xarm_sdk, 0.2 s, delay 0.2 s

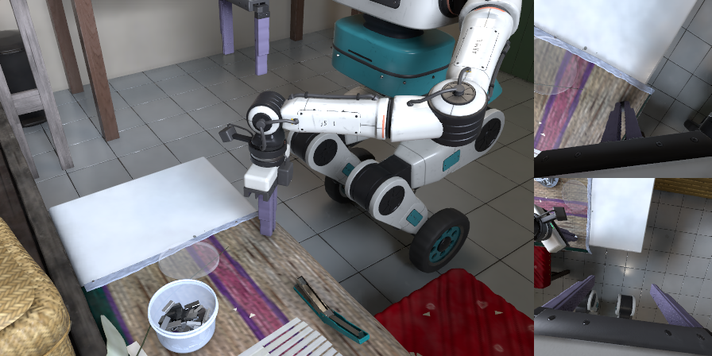R 409 -75 267, 0 0 -100, 0 -100 0, 128. L 511 176 15, 0 0 -100, -79 -61 0, 8. Camera 908 782 662, -44 -68 -59, -84 55 0
right.set_servo_cartesian([409.5, -74.7, 266.6, 180.0, 0.0, 0.0])
right.set_gripper_position(850)
left.set_servo_cartesian([510.5, 175.5, 14.5, -179.9, 0.2, -52.6])
left.set_gripper_position(55)

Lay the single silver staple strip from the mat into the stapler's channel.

right.set_servo_cartesian([409.6, -74.8, 266.6, 180.0, 0.0, 0.0])
left.set_servo_cartesian([514.1, 200.0, 64.9, -180.2, -0.9, -57.3])
left.set_gripper_position(37)
